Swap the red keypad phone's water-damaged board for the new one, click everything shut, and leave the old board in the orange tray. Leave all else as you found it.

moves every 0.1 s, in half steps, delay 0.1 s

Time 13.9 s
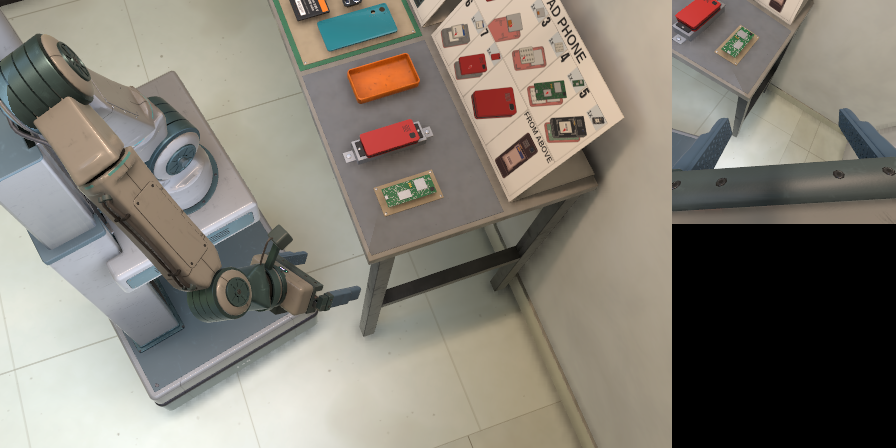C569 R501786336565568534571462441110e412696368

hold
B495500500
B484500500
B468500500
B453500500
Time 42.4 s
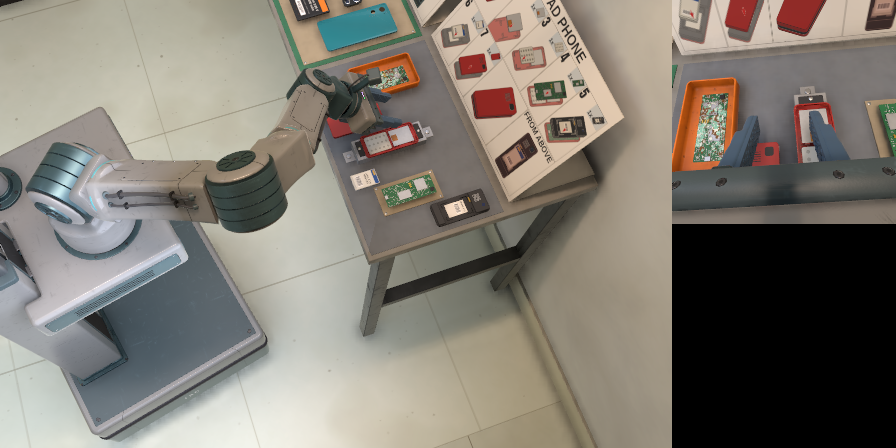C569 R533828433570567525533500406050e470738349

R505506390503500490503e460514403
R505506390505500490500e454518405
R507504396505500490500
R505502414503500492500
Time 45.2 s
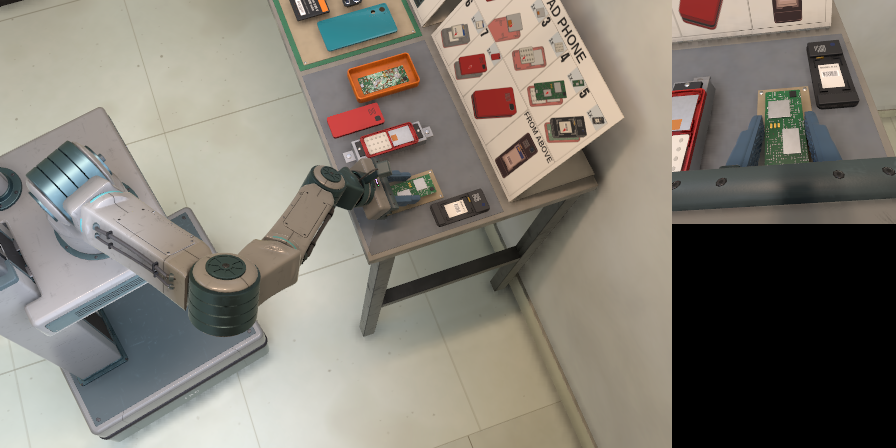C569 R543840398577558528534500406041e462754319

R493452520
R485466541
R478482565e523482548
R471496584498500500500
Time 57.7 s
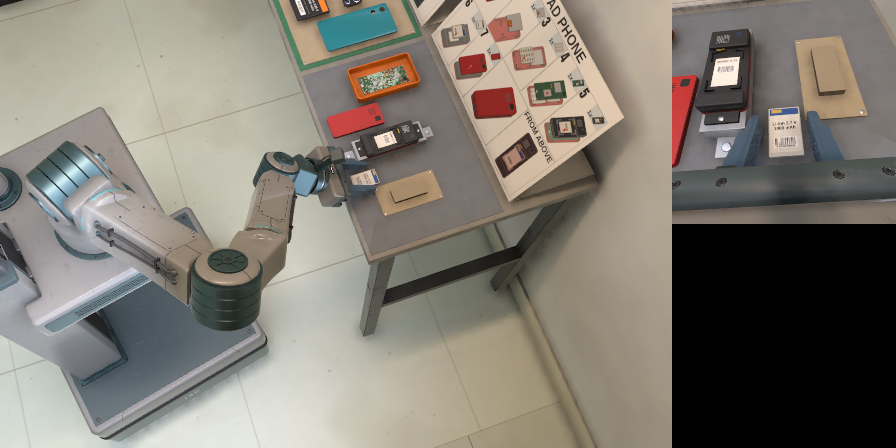C569 R521843405575560527533500406045e463754321

hold
hold
R500500500500500500495
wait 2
R500480500
R500460500
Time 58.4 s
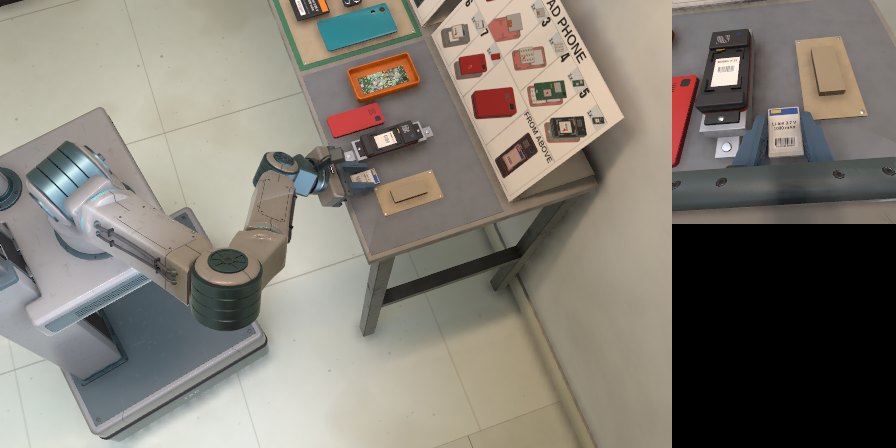C569 R521843405575560527533500406033e464754321

R502442504
R507438514e481434523
R522454539
R536478564498500500500
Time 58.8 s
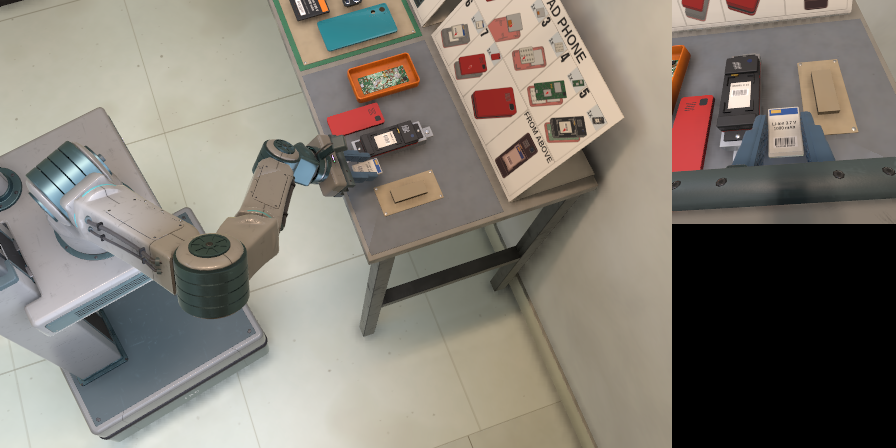C569 R522831407575560527533500406033e460744323

R545496579
R543500577
R529510556e537520550
R516520531e526522532
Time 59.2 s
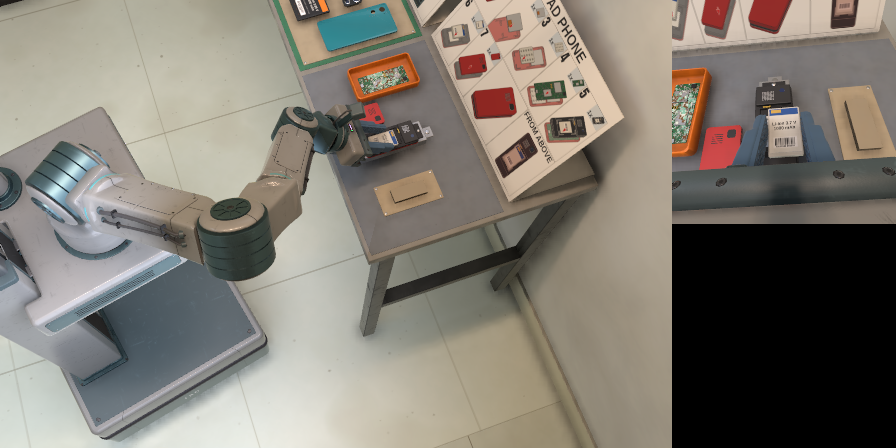C569 R530830423575560526533500406033e468743336

R507516512
R502506502
hold
hold
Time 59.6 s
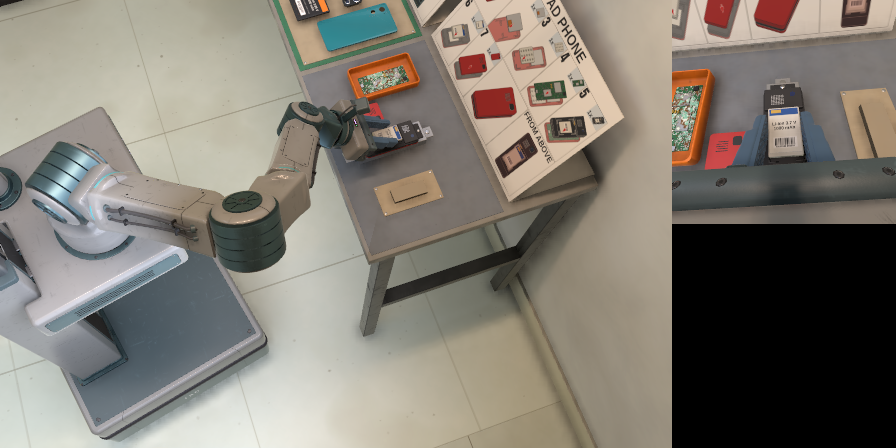C569 R532833425575560526533500406033e471746340

R500508500
R500514500
R500516500
R500512500
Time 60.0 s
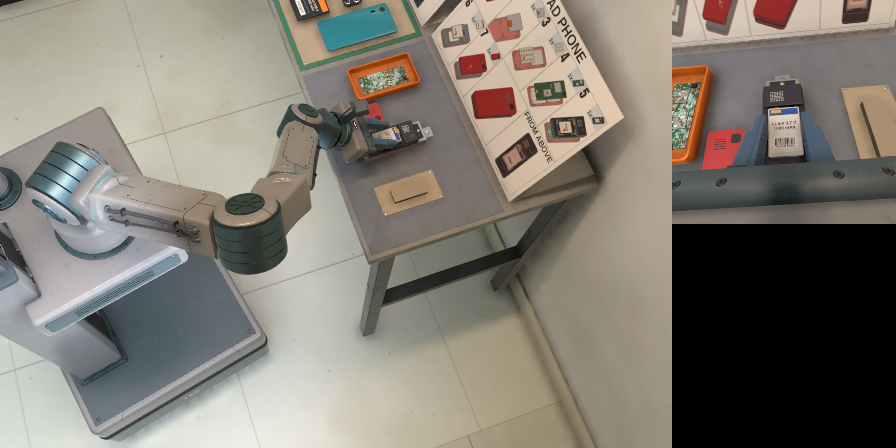C569 R532835425575560526533500406033e472748340

hold
hold
R500502500500500500512
hold
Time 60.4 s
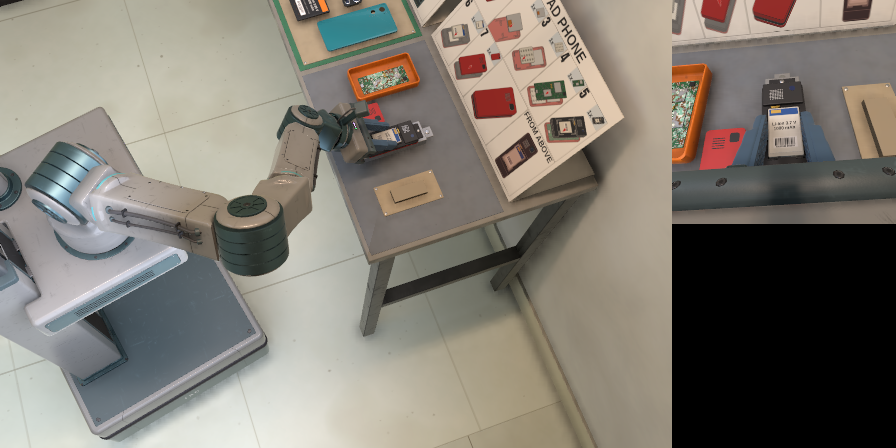C569 R532836425575560526533500406035e472749339

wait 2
R500498500
R498482500
R490468503500500500505
R469468514
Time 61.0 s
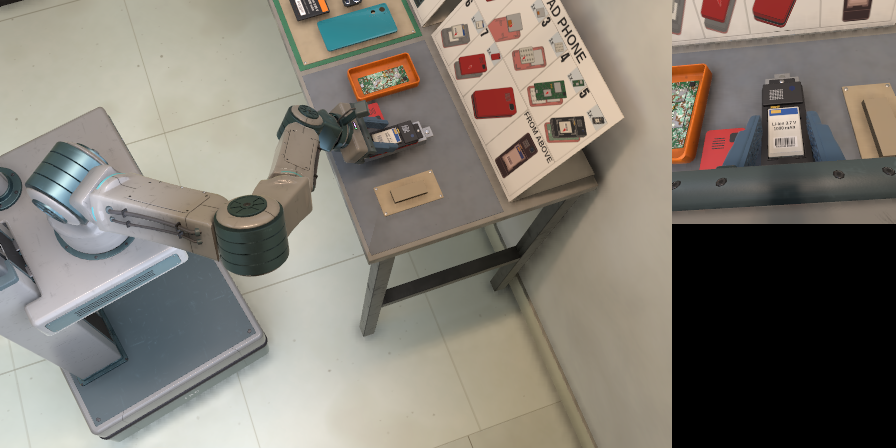C569 R532835425575560526533500406045e472748339

R446480527500500498506e499480520
R421490539e508488533
R409496544500500498504e513496541
R417500539e516502539
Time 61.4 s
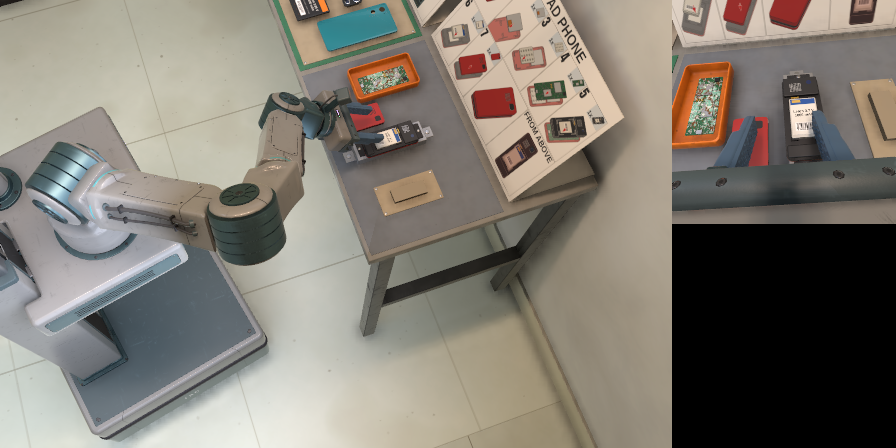C569 R521830430576559527533500406056e471744343

R440500528e512502533
R467500516
hold
R498502500500500500500
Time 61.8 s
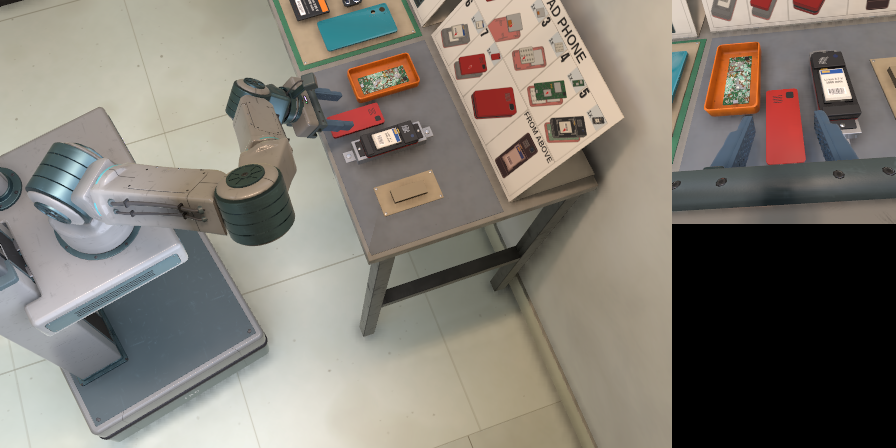C569 R508830436576559527533500406060e474744350

hold
R502502500
R512508505
R523518510
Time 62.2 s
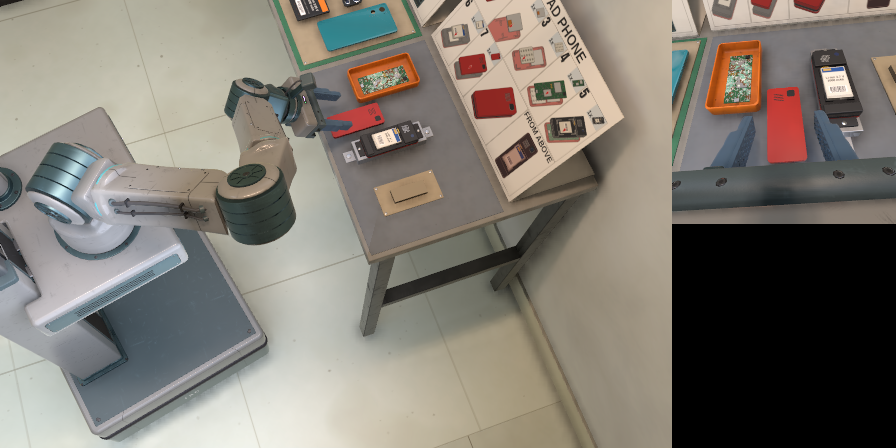C569 R508830437576559527533500406060e474744350

R535534514
R539544515
R529546510
R514538507
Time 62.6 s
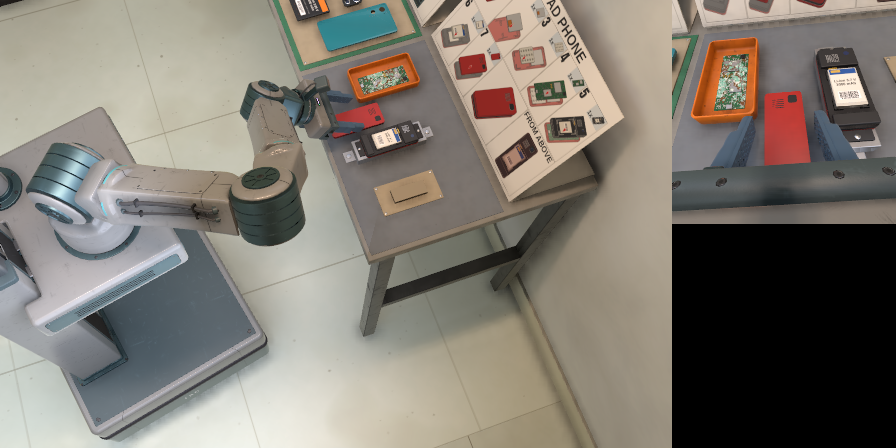C569 R515838439576559527533500406060e477751352

R504526502e510520507
R502514500
R500506500
hold
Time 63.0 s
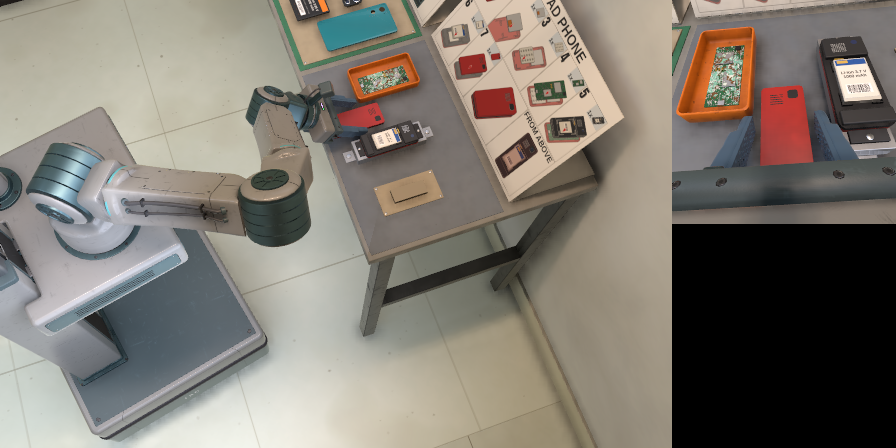C569 R516843440576559527533500406060e480756353

hold
R500498500500500500480
hold
R500500500
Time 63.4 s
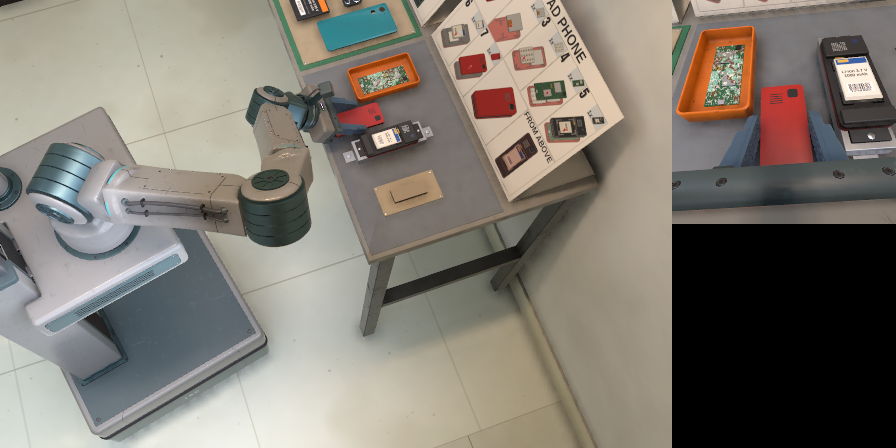C569 R516843440576559527533500406049e480756353

hold
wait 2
R500482500
R500462498
R504444494
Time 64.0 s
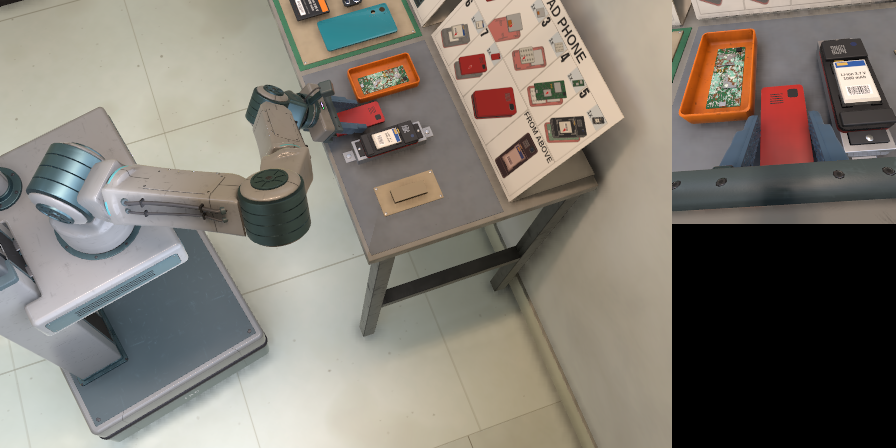C569 R516840440576559527533500406049e479756353

R513440489e471444482
R534456474e472456472
R553478457e476478460
R566494446e479492453
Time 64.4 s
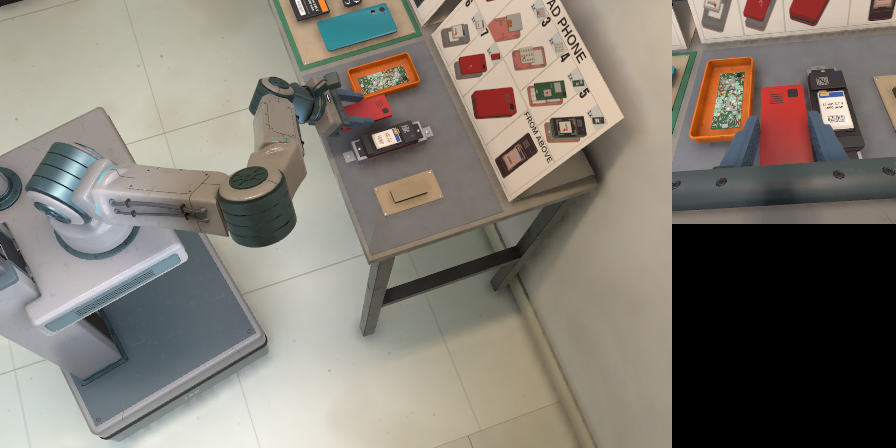C569 R521830436576559527533500406049e474746349

R566500446e483498457
R549508461e492508469
R530518476e501516484
R513516489e503514492
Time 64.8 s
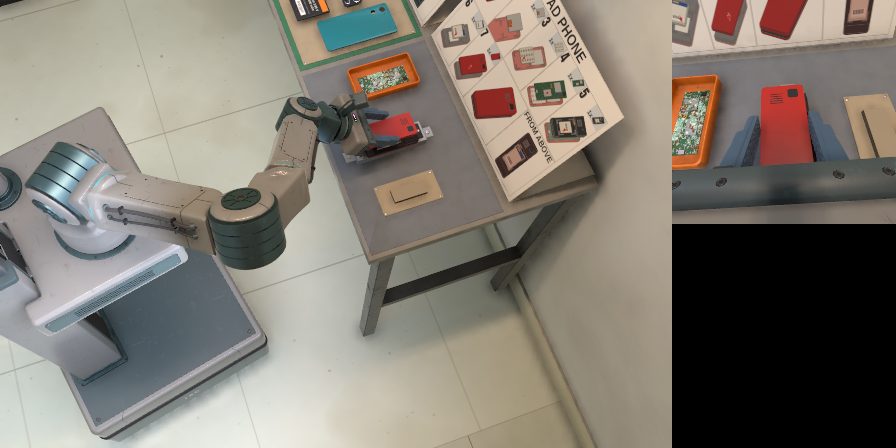C569 R532831426576559527533500406049e471745341

Re502504498
hold
hold
R500506502
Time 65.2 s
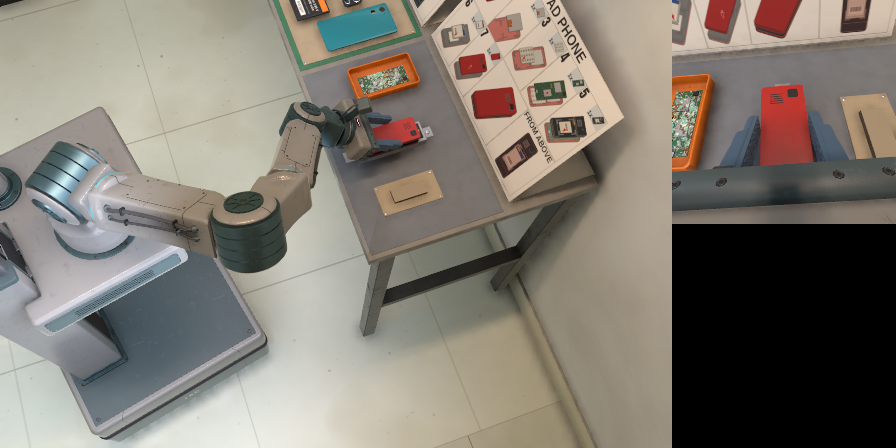C569 R533833425576559527533499406049e471747340

R500512502
R500514500
R500510500502500500500
R500508500
